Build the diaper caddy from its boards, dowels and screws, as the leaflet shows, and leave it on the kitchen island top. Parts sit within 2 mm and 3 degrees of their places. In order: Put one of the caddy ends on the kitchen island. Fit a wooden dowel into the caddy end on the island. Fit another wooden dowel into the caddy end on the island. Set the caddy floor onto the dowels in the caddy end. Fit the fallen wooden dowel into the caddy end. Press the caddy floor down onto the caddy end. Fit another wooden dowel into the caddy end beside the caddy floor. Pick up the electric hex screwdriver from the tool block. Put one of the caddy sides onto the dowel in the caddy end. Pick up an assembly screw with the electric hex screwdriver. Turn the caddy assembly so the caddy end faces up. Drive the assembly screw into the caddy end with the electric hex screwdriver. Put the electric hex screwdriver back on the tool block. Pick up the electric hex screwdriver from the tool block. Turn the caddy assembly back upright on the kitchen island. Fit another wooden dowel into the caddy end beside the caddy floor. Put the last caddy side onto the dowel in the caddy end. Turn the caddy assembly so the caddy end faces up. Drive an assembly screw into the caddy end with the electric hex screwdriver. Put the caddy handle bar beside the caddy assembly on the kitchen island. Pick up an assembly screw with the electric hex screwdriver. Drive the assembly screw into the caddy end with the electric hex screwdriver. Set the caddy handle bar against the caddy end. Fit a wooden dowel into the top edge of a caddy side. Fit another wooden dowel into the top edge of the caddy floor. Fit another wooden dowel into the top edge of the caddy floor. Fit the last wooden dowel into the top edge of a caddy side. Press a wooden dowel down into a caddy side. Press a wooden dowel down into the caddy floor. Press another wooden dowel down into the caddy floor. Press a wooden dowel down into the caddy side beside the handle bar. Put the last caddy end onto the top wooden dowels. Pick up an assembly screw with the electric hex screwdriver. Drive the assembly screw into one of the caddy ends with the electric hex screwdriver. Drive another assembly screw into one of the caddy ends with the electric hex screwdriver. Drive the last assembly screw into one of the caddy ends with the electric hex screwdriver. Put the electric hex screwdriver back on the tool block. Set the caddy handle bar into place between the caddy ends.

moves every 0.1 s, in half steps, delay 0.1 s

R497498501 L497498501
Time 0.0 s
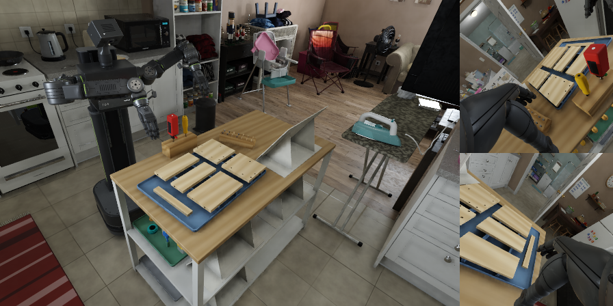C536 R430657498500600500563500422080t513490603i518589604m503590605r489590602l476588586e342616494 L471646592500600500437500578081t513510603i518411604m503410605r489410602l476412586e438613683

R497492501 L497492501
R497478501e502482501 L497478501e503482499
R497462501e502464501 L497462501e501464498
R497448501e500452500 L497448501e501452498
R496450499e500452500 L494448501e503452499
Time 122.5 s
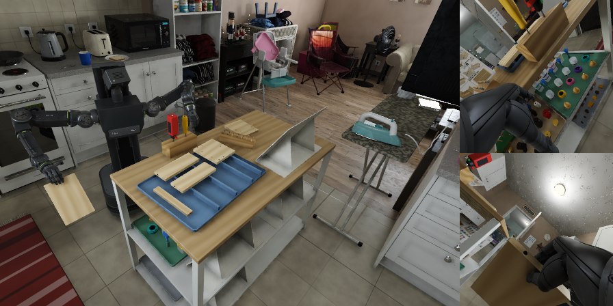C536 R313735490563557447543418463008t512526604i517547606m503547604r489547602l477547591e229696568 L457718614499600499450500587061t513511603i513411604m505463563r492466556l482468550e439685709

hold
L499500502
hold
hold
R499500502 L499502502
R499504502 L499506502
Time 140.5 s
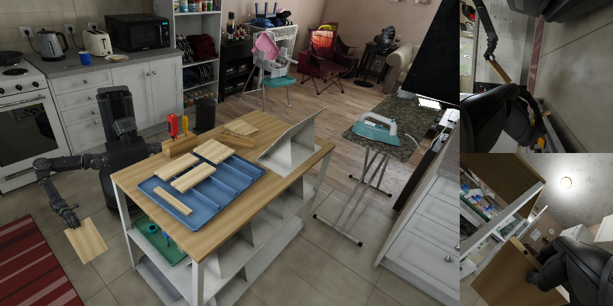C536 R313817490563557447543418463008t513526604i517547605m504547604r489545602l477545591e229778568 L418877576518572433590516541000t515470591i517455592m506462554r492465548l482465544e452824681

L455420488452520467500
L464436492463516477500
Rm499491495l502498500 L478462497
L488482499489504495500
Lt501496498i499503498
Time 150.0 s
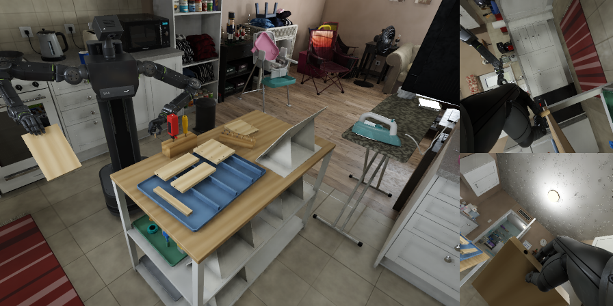C536 R313661490563557447543418463008t513525604i518547606m501546603r489544602l477544591e229623568 L410706572520545413596508526000t515471590i516455592m506463557r492466550l482466546e450671683

R499448504e500452500 L501450503e500450500
R501446503e500452500 L499448502e501450498
R501448503e500454500 L499450502e501452498
R501448503e500454500 L499450502e500454500
R498450503e500454500 L501452503e500452500
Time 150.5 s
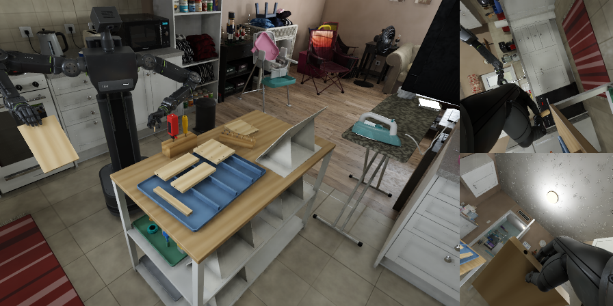C536 R313651490563557447543418463008t513525604i518547606m502546604r489544602l477544591e229612568 L410696572520545413596508526000t515471590i516455592m506463557r492466550l482466546e450661683

R498450503e500454500 L501452503e500452500
R499450504e500454500 L501452503e500452500
R501450503m502491495e500456500 L501452503e500452500
R501448503e500454500 L499452502e500452500
R501446503e500452500 L499448502e500450500
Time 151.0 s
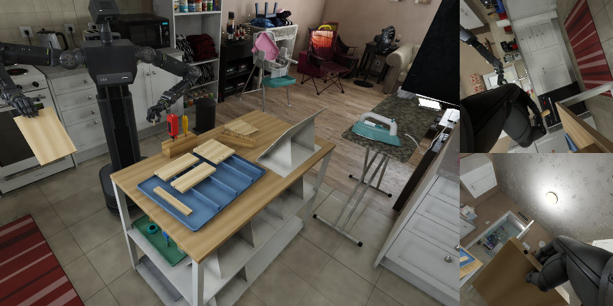C536 R313640490563557447543418463008t513525604i518547606m502546604r489544602l477544591e229602568 L410686572520545413596508526000t515471590i516455592m506463557r492466550l482466546e450650683

R501446503e500452500 L499448502e498450499
R499452504e499454497 L499454504e498448499
R499460504e499460497 L499462504e499452497
R499468504e499470497 L501470503e499464497
R501476503e499482497 L501478503e499478497
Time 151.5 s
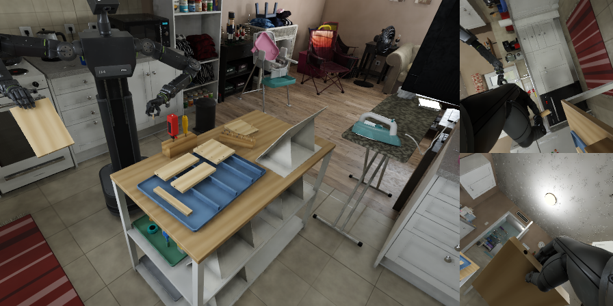C536 R313631490563557447543418463008t513525604i518547606m503546604r489544602l477544591e229592568 L410677573520545413596508526000t515471590i516455592m506463557r492466550l482466546e450640683

Le499490497
hold
hold
hold
B503503505
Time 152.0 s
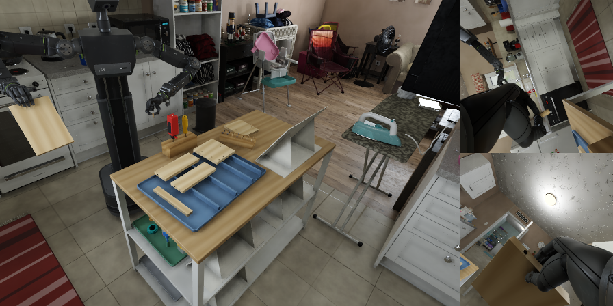C536 R313630490563557447543418463008t513525604i518547606m503546604r489544602l477544591e229591568 L410675572520545413596508526000t515471590i516455592m506463557r492466550l482466546e450639683

B509509514
R503496502 B517517526
B525525538
B532533549
B537539558
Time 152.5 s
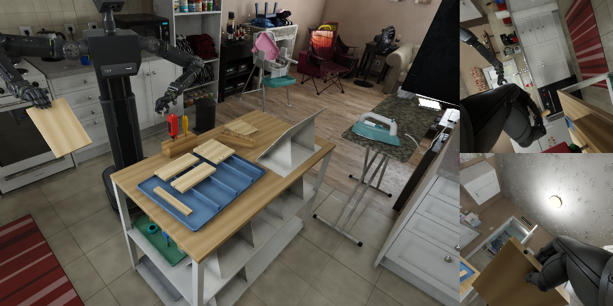C536 R343630485568557454547418468008t513525604i518547606m503546604r489544602l477544591e252591554 L431675578530544416593507537000t515471590i516455592m506463557r492466550l482466546e460638693

B541544566
B544548571
B546550575
B547551576
B546550575
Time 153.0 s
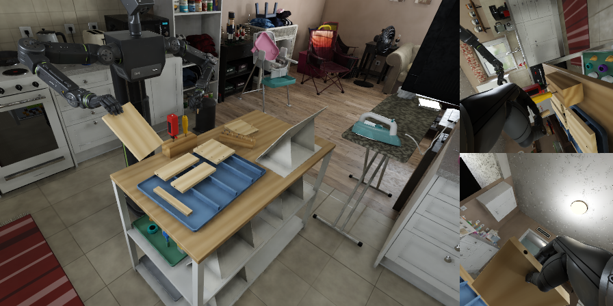C536 R419630489578557474554418481008t513525604i518547606m503546604r489544602l477544591e312591532 L480675601550545426580507559000t515471590i516455592m506463557r492466550l482466546e478639719

B544548571
B541545566
B537540559
Ri497472482m502490494 B532533550
B526526540
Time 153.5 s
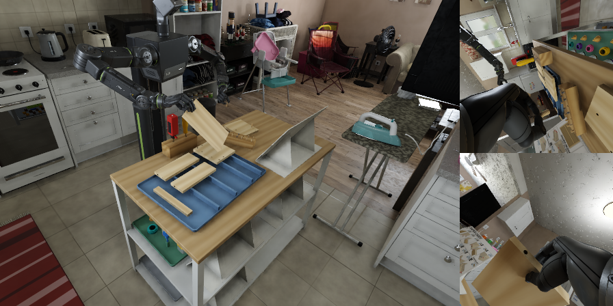C536 R484630509582557492557418494008t513525604i518547606m503546604r489544602l477544591e369591526 L517676632566545439565508576000t515471590i516455592m506463557r492466550l482466546e487639746

B518519529
B510511516
hold
hold
hold
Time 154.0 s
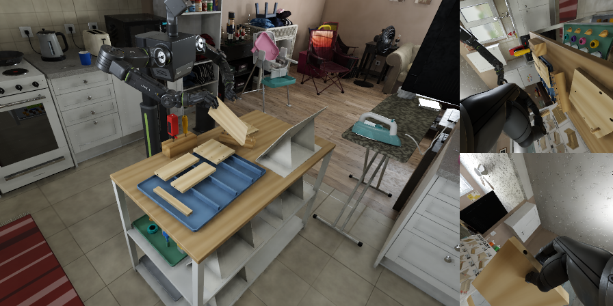C536 R498630516582557496557418497008t513525604i518547605m507546603r489544602l477544591e383591527 L524675641569544443561508579000t515471590i516455592m506463557r492466550l482466546e489639753

hold
hold
hold
hold
hold
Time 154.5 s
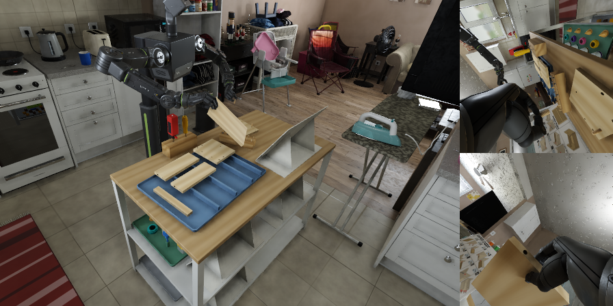C536 R498630516582557496557418497008t513525604i518547605m507546603r489544602l477544591e383591527 L525675640569545443561508579000t515471590i516455592m506463557r492466550l482466546e489639753

hold
Ri497472483m498489494l502498499
hold
hold
L510516500
L523534494
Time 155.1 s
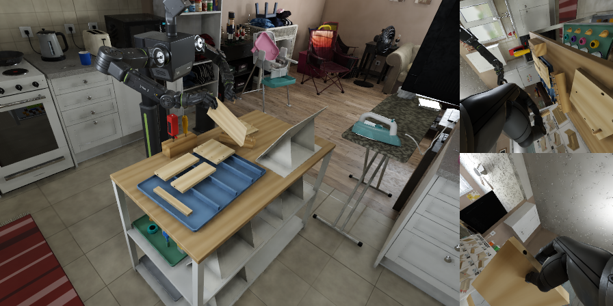C536 R498630515582557496557418497008t513525604i518547605m507546604r489544602l478544591e383591527 L525675640569545443561508579000t515471590i516455592m506463557r492466550l482466546e489639752

Rm497488493l501499499 L541558487
L555576484
L562586484
Rm499489494l501500500 L565588487t499497499
L556578490t499496499i501504497m500500499
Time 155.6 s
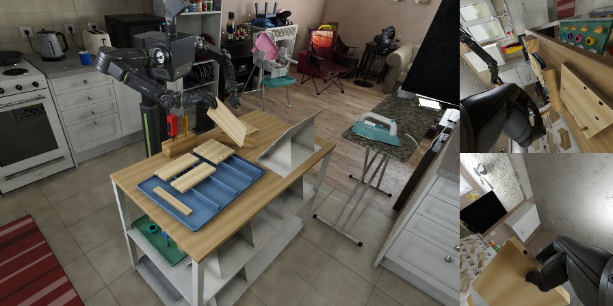C536 R498630515582557496557418497008t513525604i518547606m504546604r489544602l478545590e383591527 L535690637569544443560508579000t515471590i516455592m506463557r492466550l482466546e504635742

L545564492i501505497r500499499
Rm502492496r502493497l499500500 L531546494503498499500t500495498m500499498l500499499
L519532496r500499498
L510518500
Rm502491495r500494497l500498500 Lt500496498m500500499
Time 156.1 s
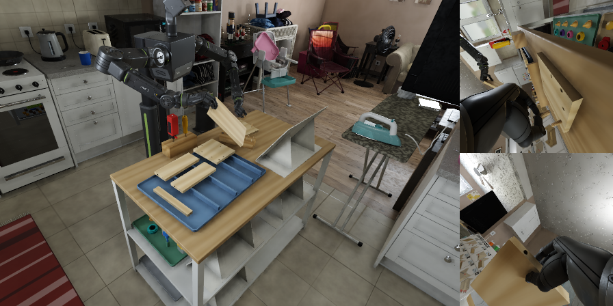C536 R498630515582557496557418497008t513526604i518547606m502546604r491545602l478546591e383591527 L543701635570544443560507580000t514471591i516455592m506463555r492464549l482466545e509637734

Lt500497499i501504498m500501500
Lm500500501r500501501
Rm500490494r501493496l500497499 Lm500500502l501501501
Lr500501502
hold
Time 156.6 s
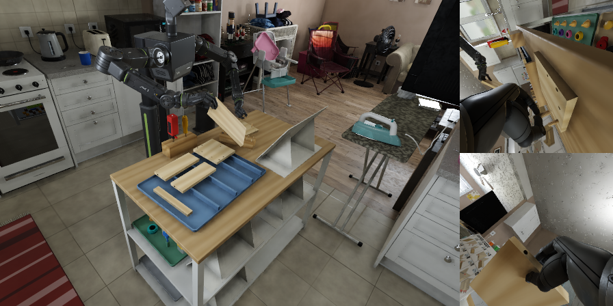C536 R498630515582557496557418497008t513525604i518547606m503546604r490545602l477545591e383591527 L544702635570545444560507580000t514471591i516455592m506463556r492465549l482466545e509637733

hold
hold
hold
L498498503
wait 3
Ri497472482r501495497
hold
hold
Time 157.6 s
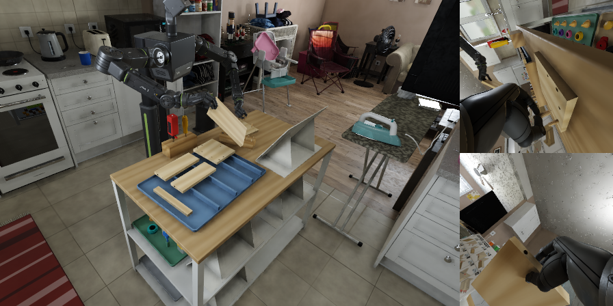C536 R498630515582557496557418497008t513525604i518547606m501546603r490545601l477544591e383591527 L544702635570545444560507580000t514471591i516455592m506463557r492466551l482466546e509637734

hold
L497508501
Rr500496498 L497516501
L497520501497500501500
L499516502
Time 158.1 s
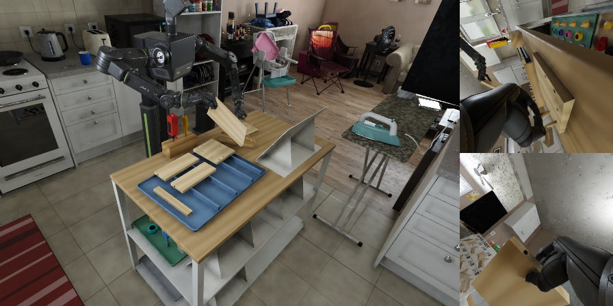C536 R498630515582557496557418497008t513525604i518547606m501546603r490545601l477544591e383591527 L543704635570544444560507580000t514471591i516455592m506463557r492466551l482466546e509638733

L499508502
hold
hold
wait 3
Lt501496498i500503498
hold
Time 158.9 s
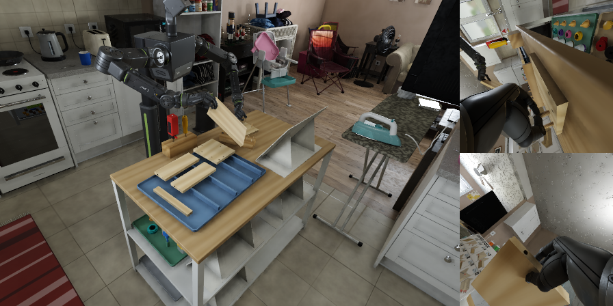C536 R498630515582557496557418497008t513525604i518547606m501546603r490545601l477544591e383591527 L544705635570544443560508580000t514471591i516455592m506463557r492466551l482466546e509639732

hold
Rm503489494 L499502502501500498500
hold
L499504502499500497500
Rm498490495 L498504503
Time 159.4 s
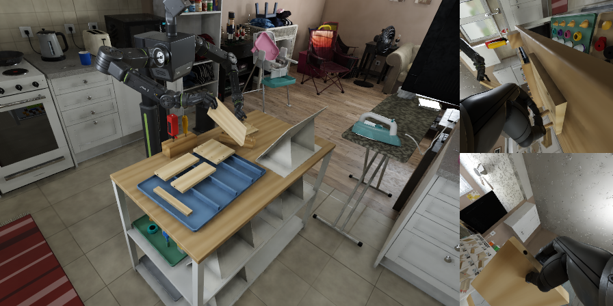C536 R498630515582557496557418497008t513525604i518547605m507546604r490545601l477545591e383591527 L544706635570544444560507580000t515471591i516455592m506463557r492466551l482466546e509639732

L498504503
L496504502
L497504501
L499504502
hold
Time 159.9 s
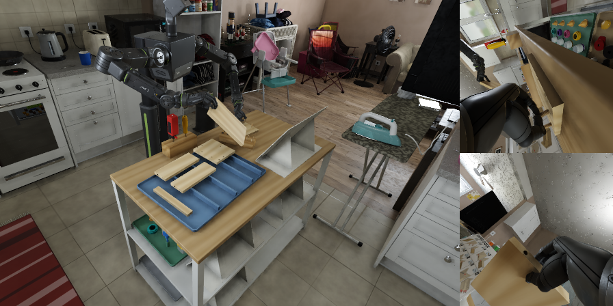C536 R498630515582557496557418497008t512525604i518547605m503546604r490545601l477545591e383591527 L543707635570543443560507580000t514471591i516455592m506463557r492466551l482466546e509640731

Rm501489494 L499502502
hold
hold
Li501504498
Li501505497m500500499r499499499
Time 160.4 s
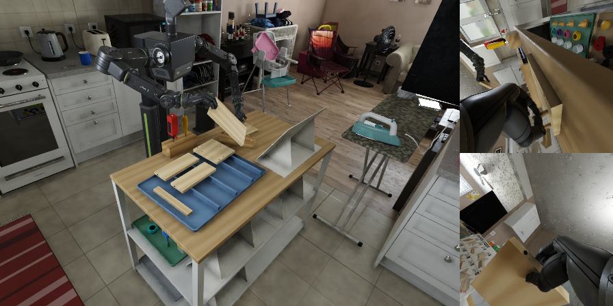C536 R498630515582557496557418497008t512525604i518547605m503546604r490545601l477545591e383591527 L544707635570543443560507580000t514470590i516455592m506463557r492466551l482466546e509640731

Lt501495498l500499499
Lm500500498r500499498
hold
L499498502l500500499
L499496502
L501494503503500495500
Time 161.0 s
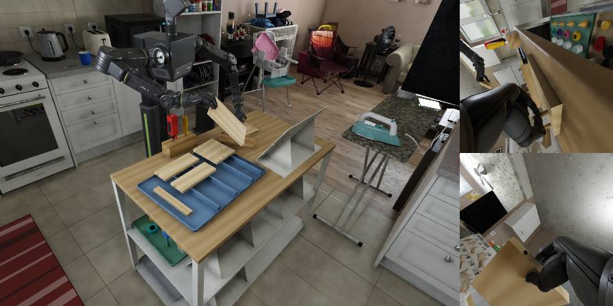C536 R498630515582557496557418497008t512525604i518547605m503546604r490545601l477545591e383591527 L543707635570543443560507580000t514471591i516455592m506463555r492465549l482466544e509640731

L502494504505500486500t502497499i501504498
L504496505507500483500t501497499m500500501r500500501l500500501
Rl502497499 L502496504505500486500i501503498
Lm500500502r500501502
Li500503498l501501501
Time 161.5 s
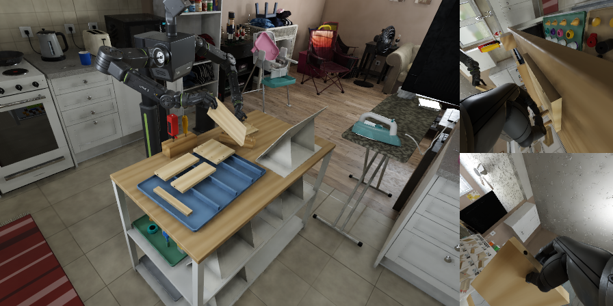C536 R497630515582557496557418497008t513525604i518547605m503546604r490545601l478545591e383591527 L544706635574539445560499580000t515471591i516455592m506463556r492465550l482466545e507641733

hold
hold
hold
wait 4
L497500501514500505500
L496500499528500509500
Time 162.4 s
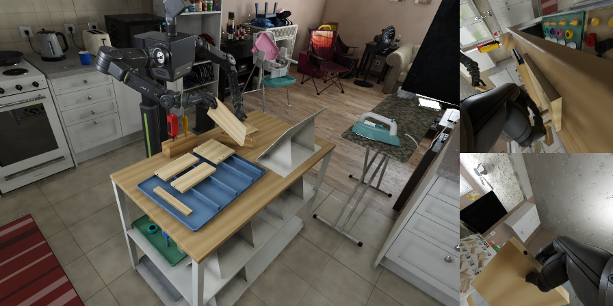C536 R498630515582557496557418497008t513525604i518547605m503546604r490545601l478545591e383591527 L544706635574540446560498580000t515471591i516455592m506463557r492466551l482467546e507641733

L497502501525500510500
L497502501515500506500
L499504502
L497504501
Rm501489493r501496499l500498499 L498506503
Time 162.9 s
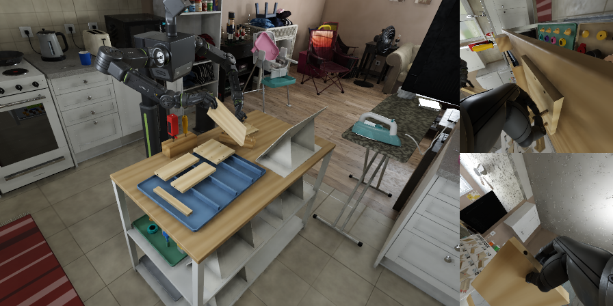C536 R497630515582557496557418497008t513525604i518547605m503546604r490545601l478545591e383591527 L544707635572550451560491579000t514471591i516455592m506463557r492466551l482467546e508641733

hold
L499504502
L499502502t501496499i501504498
Lt501495498r500499499l500499500
Lt501496499
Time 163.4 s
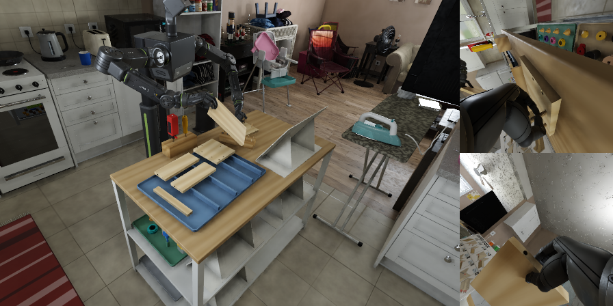C536 R498630515582557496557418497008t513525604i518547605m505546604r490545602l477545591e383591527 L544708635572550451560491579000t514470591i516455592m506463557r492465550l482466546e508641732

Lt501496498m500500499l500499499
Lt501495498i501505497
Rt503542475m499489494r500495498l502497499 Lm500500498r499500499
Ll500500499
hold
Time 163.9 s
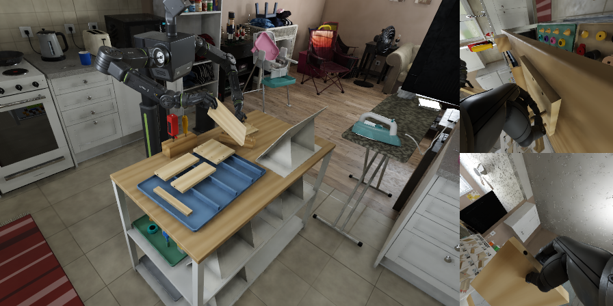C536 R497630515582557496557418497008t513525604i518547605m506546604r490545602l478545591e383591527 L544708635572550451560491579000t514470591i516455592m506463555r491465549l482466545e508641732

Lr500500499
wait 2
L499496502
L499494502
L499492502499500502500t501496498
L499492502496500502500t501497499i500503498m500500501r500500501
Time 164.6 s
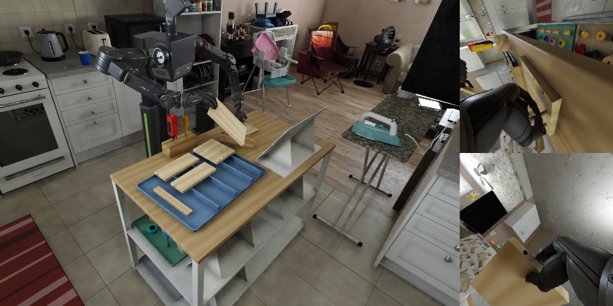C536 R498630515582557496557418497008t513525604i518547605m506546604r490545602l478545591e383591527 L544708635572550451560491579000t515470591i516455592m506463555r491465548l482466544e508641733

Ll500500501
Lm500500502r500500502
hold
hold
hold
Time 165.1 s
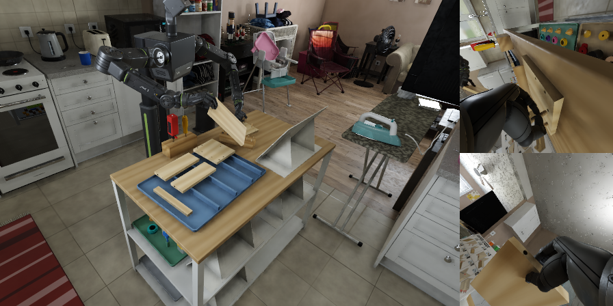C536 R498630515582557496557418497008t513525604i518547605m506546604r490545602l478545591e383591527 L544707635571550450560493579000t515471591i516455592m506463556r492465550l482466545e509640732

hold
hold
Rt504542475i497473483m498489493r501494497l501498499
hold
L497498501499502504500
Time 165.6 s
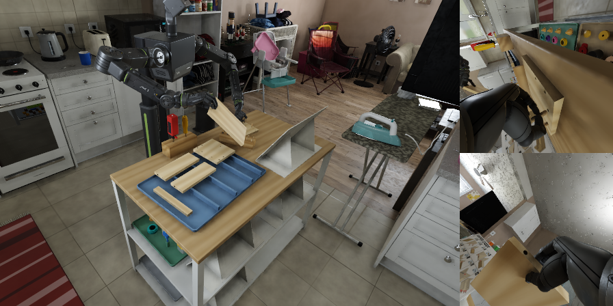C536 R498630515582557496557418497008t513525604i518547605m503546603r490545602l478545591e383591527 L544707635571550450560493579000t515470591i516455592m506463557r491465550l482466545e509640732

L497498501499502512500
L499500502500500514500
hold
L499504502
L499504502502500501500
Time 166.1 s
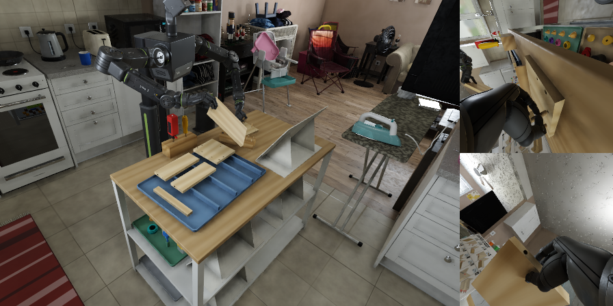C536 R498630515582557496557418497008t513525604i518547605m502546603r490545601l478544591e383591527 L544708635567554450561497579000t515470591i516455592m506463557r491465550l482466545e512635730

Ri497472482m502490494r500496498l500499500 L499504502
hold
L496502502
hold
hold
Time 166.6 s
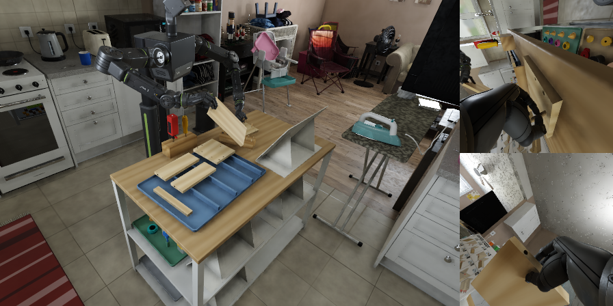C536 R498630515582557496557418497008t513525604i518547605m502546603r489545601l478545591e383591527 L544709635567555450561497579000t515470591i516455592m506463557r491465550l482466545e512636730

L499500502
Rr501495498l500498499
hold
L499498502
hold
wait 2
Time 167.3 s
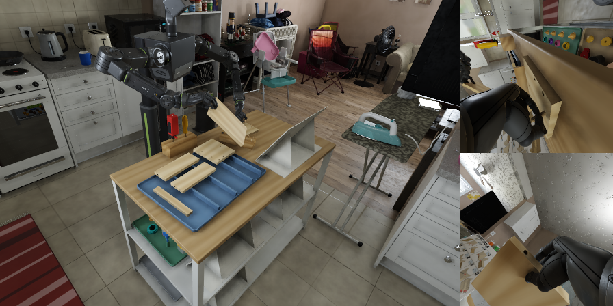C536 R498630515582557496557418497008t513525604i518547605m502546603r490544602l477544591e383591527 L544709635567555450561497579000t515470591i516455592m506463557r491465550l482466545e512636730

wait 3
L496500502
hold
L496502502
L497502501
Rt502542475m502489494l500498500
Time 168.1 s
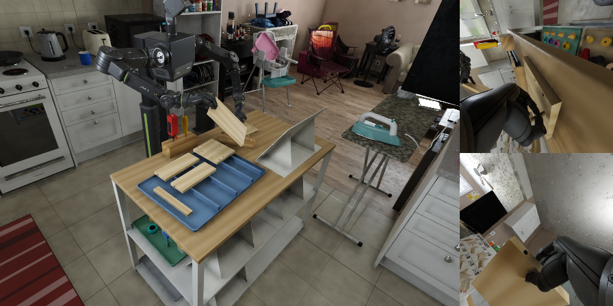C536 R498630515582557496557418497008t513525604i518547605m502546603r490544602l477544591e383591527 L544709635567555450561497579000t515470591i516455592m506463557r491465550l482466545e512636730

L499498502
hold
hold
hold
Lt500497498i500502499l500501501
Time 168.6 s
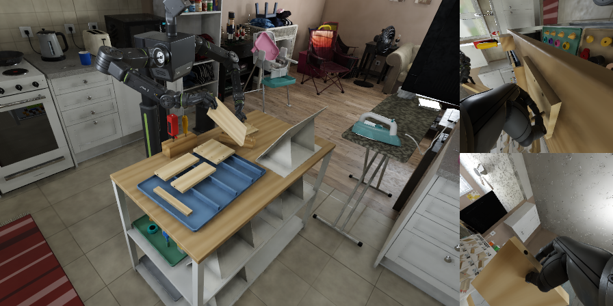C536 R498630515582557496557418497008t513525604i518547605m501545603r490544602l477544591e383591527 L544709635567555450561497579000t515470591i516455592m506463557r491465550l482466545e512636730

Lt500499500i500501500l500500501
Rm503488493l501497499 Lt500501500i500499500l500499500
Lt500502500i500499500l500499499
Rm502489494 Lt500503500i500498500
Rm498492496 Lt500503500i500497500
